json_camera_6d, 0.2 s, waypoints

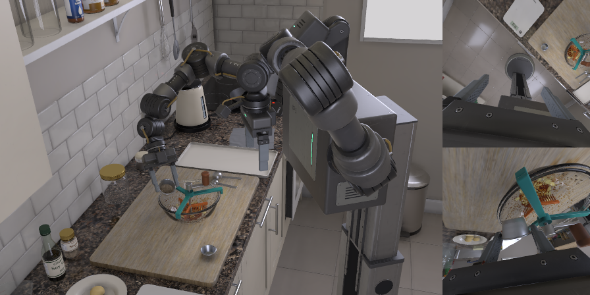R -184 131 1688, 28 95 -12, 91 -23 34, 59. L 85 15 1212, 5 88 48, -21 -46 86, 110. Base. Camera 1063, -5 -88 -48
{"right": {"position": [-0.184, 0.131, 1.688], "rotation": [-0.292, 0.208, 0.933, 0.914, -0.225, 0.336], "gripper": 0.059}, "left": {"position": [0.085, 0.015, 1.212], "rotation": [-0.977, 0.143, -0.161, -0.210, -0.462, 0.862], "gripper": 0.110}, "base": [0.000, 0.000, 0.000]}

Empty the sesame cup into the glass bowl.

{"right": {"position": [-0.183, 0.135, 1.685], "rotation": [-0.405, 0.008, 0.914, 0.883, -0.256, 0.393], "gripper": 0.049}, "left": {"position": [0.086, 0.014, 1.212], "rotation": [-0.977, 0.142, -0.161, -0.210, -0.462, 0.862], "gripper": 0.110}, "base": [0.000, 0.000, 0.000]}
